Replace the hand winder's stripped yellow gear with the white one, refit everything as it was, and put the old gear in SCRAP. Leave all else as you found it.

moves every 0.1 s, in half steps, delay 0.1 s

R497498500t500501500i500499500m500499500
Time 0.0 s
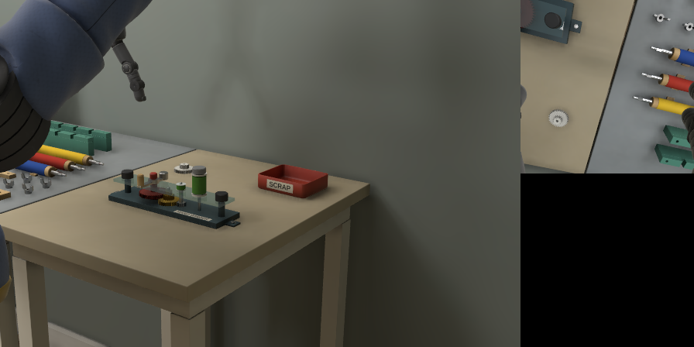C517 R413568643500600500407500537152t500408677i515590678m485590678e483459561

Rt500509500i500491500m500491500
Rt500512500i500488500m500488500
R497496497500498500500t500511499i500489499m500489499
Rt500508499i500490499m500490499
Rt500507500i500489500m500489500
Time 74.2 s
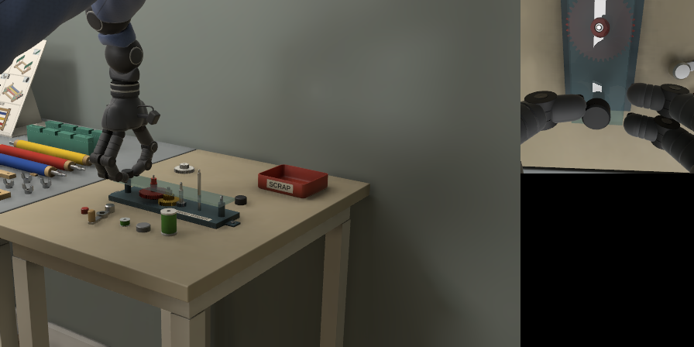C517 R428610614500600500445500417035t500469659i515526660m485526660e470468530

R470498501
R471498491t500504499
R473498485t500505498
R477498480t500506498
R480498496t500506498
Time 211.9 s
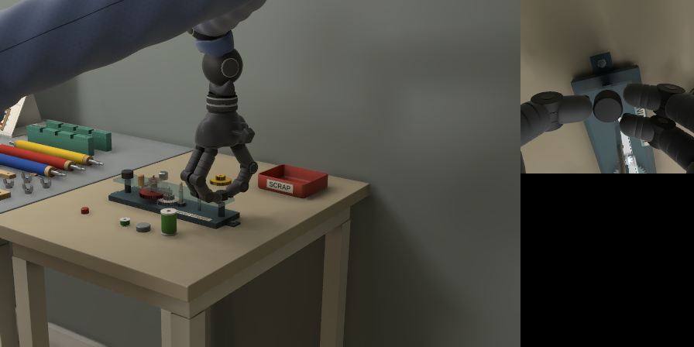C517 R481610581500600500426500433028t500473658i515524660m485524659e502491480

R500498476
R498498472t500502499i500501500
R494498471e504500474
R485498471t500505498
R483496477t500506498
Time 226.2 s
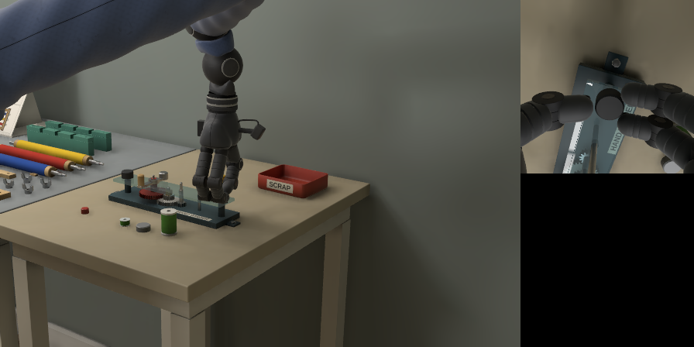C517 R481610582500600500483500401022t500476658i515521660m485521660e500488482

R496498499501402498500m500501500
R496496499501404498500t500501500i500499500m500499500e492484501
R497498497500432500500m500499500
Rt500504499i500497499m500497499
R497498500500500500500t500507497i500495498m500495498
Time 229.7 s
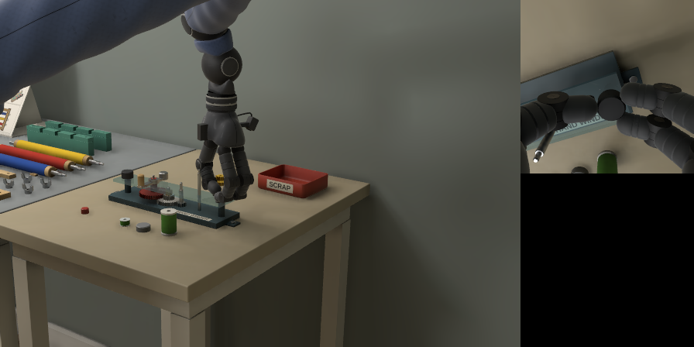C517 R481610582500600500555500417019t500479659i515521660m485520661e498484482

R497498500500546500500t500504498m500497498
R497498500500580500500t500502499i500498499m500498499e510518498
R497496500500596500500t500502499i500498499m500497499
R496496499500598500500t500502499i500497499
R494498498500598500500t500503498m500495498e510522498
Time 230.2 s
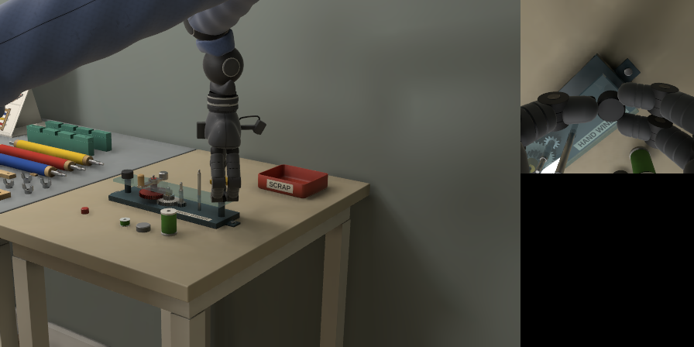C517 R482610582500600500500500400015t500481657i515518659m485520660e501489481

R491498498498600499500t500504498m500494497
R489496501498598499500t500505498m500493497
R487496502500598500500i500500499m500493497e510522501
R490496502500600500500t500507498i500497499m500493498e508518499
R489496504500600500500m500492497e507520501
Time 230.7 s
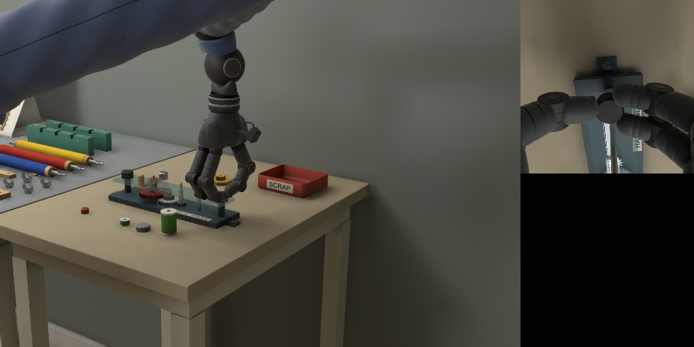C517 R483610581500600500421500438013t500481657i515513657m485520660e503493480

R490496505500598500500t500508497i500499500e507520501
R491496508498568499500t500507497
hold
R492500509500506500500t500506497i500502501m500493497
Rt500506498i500503502m500494498
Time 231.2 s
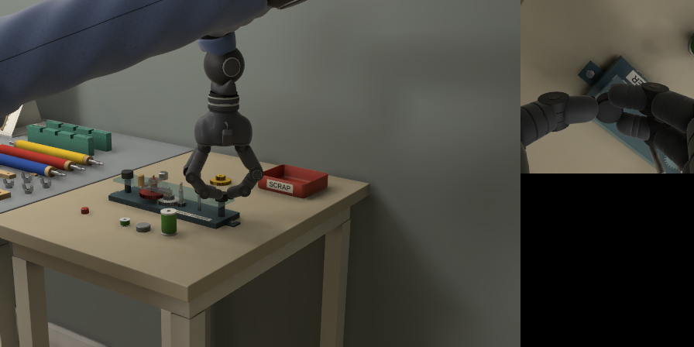C517 R482609581500600499400500491012t500480658i515510656m485520660e504495479

Rt500505498m500495498
Rt500502499i500501501m500498499
Rt500499500i500501500m500501500
Rt500498500i500502500m500502500
Rt500497500i500504501m500503500
R494488510t500497500i500506501m500504500e495490506
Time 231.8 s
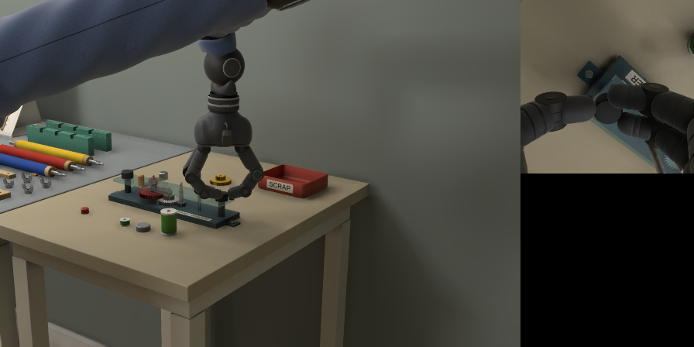C517 R482610581500600500400500491015t500477658i515510655m485521660e504495479

R494474510t500496500i500512504m500503500e489474504
R494458510t500498500i500515504m500501499e482458503
R493444508t500503500i500511503m500496500e480454499
R489430506i500510500
R482416506
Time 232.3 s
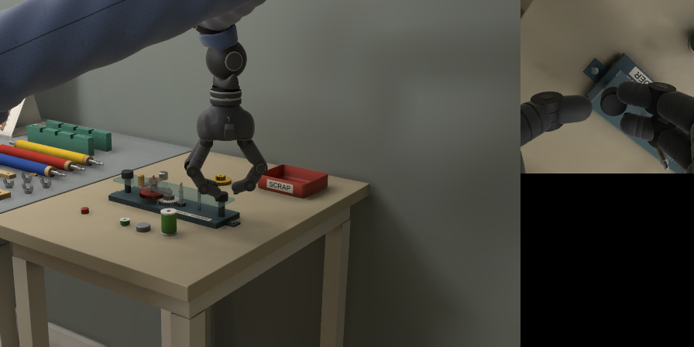C517 R484606581501600500400501491020t500477658i515519666m485521660e500488479

R465410507500496503500i500507493
R490490496500500500500t500503500i500503489m500497500
R494490498i500504488
Ri500503490m500498500
Ri500503491
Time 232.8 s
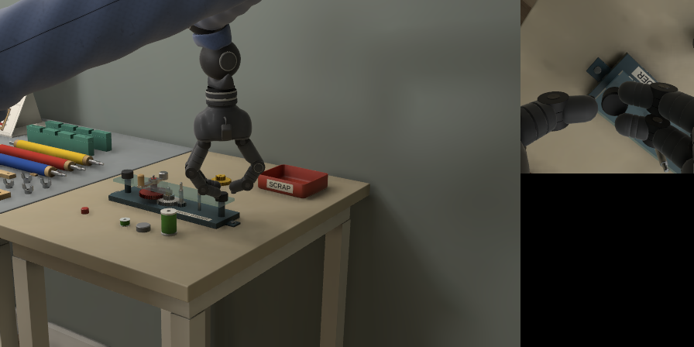C517 R483607581504600501401504491015t500481658i515519663m485518659e501489479

Ri500502491
R494478498i500501490
R494480498i500500490m500500502
R494482498i500499490
R496484499i500498490m500500503
hold
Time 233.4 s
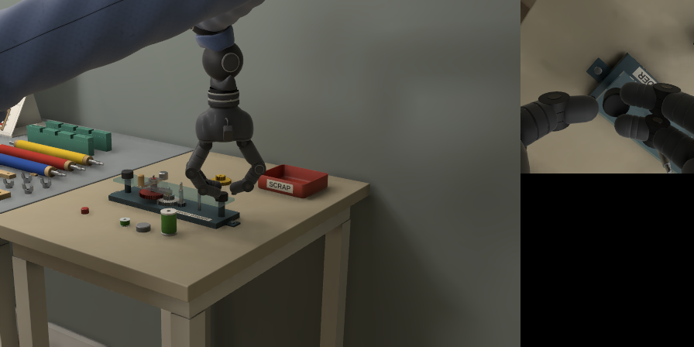C517 R484607581503600501400503491015t500481658i515520661m485518658e501489478

Rt500498500i500499489m500502504
R497478497496498505500m500503504
R498470496495496506500i500498489m500503505
R500460494495496506500m500503505
R498448493496494505500i500495488
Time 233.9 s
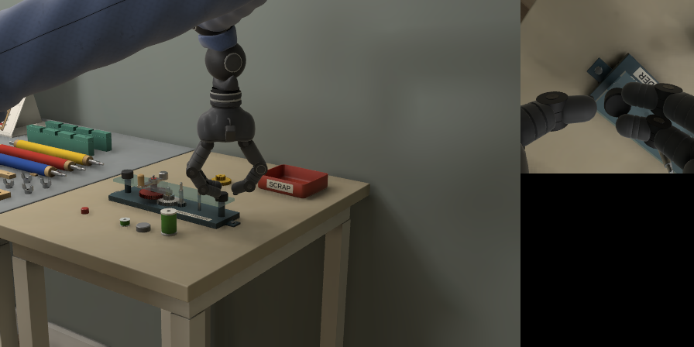C517 R484607582501600501401501489019t500479658i515523662m485520659e501489478

R497430492496492505500i500494486m500502504
R494414492496490505500i500492484m500501503e481462494
R494422495496490505500i500497497m500499499
R495462503496492505500i500502508m500498497
R482474508497490503500i500503510
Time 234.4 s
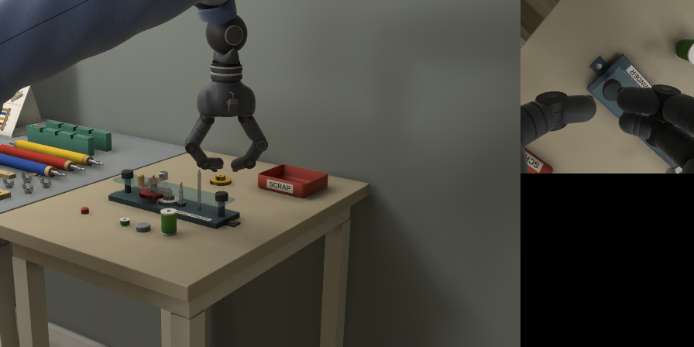C517 R483593580500600500402500482018t500479658i515517651m485521662e498482476

R457480510497484500500
R421484508498476499500
R396494510500468500500i500500501e485484535
R388504514502466501500e486486541
R385514517500464503500e487492552
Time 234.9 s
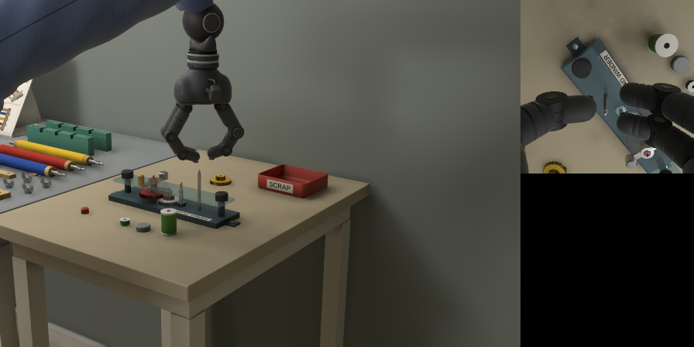C517 R466590583500600499407500462018t500479658i515520660m485520660e494477484

R385522517500464503500e486498559
R383526515500464503500e485500563
R386530512502466501500e482504566
R388532514502466501500e481508574
R389538512500466503500e480514578
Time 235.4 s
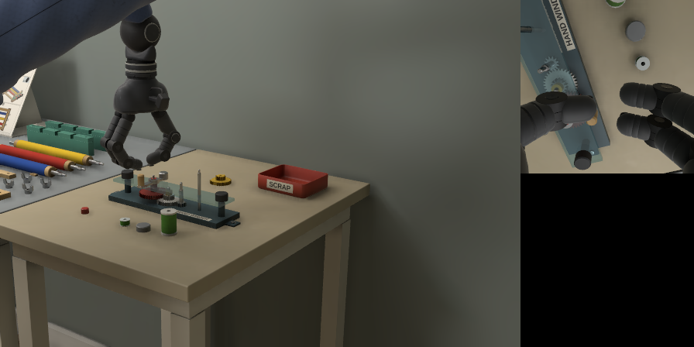C517 R436597587500600499424500434018t500479658i515520660m485520660e488476503

R393544513500468503500e477516581
R407550512502472501500
R424550508502478501500
R452540503500486503500
R477528502500494503500
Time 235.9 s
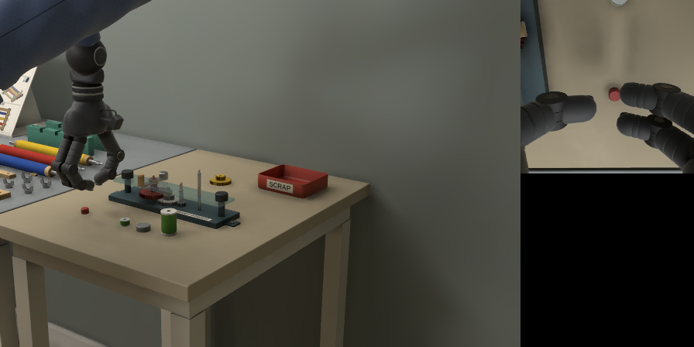C517 R413610591500600498444499417018t500479658i515520660m485520660e483481523

R493512499502498501500
R497502500
hold
R497498500
hold
hold
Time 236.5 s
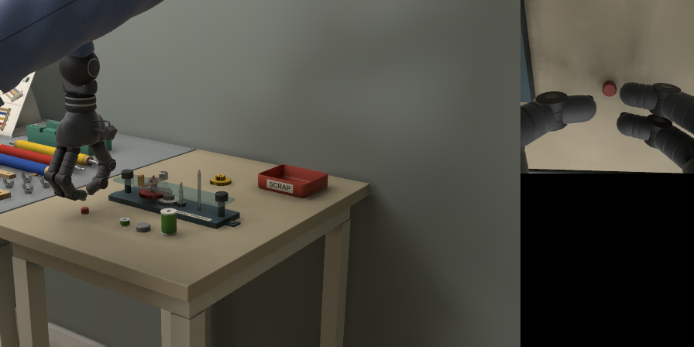C517 R411613591499600499445499416018t500479658i515520660m485520660e483482524

R498498499
R501498498
hold
hold
hold
R497508500
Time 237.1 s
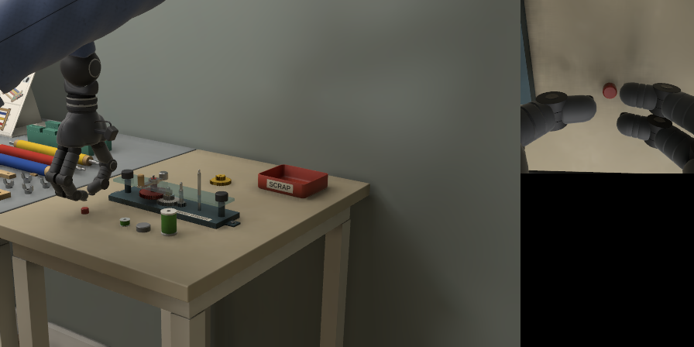C517 R412613591499600499445499417018t500479658i515520660m485520660e483482523

R498518499501498496500
R498526499
R497528500501500498500e504518511
R497528500e505518510
R497524497
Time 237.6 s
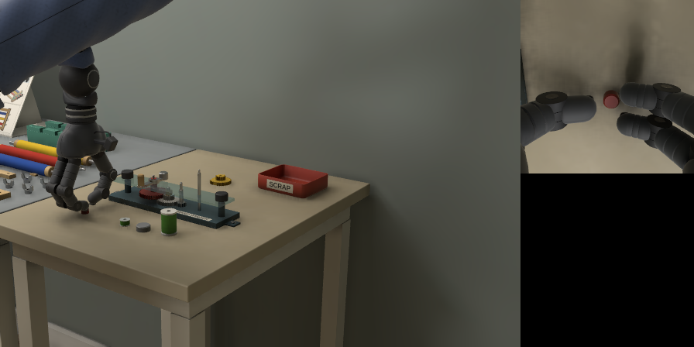C517 R412620591501600500445500416018t500479658i515520660m485520660e483486527

R496512499
hold
R497500500t500504500i500496500m500496500
hold
Rt500504501i500496501m500496501
